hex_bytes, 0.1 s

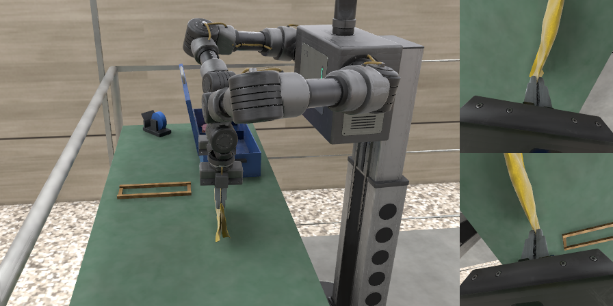R -40 646 1277, -2 100 6, -100 -2 -7, 2. L -25 647 1091, -2 100 7, 100 2 8, 2. Base. Camera 786, 0 41 91, 100 0 0

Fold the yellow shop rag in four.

7F888E8087E97EA801F9F80A772807800800800FBC800800800
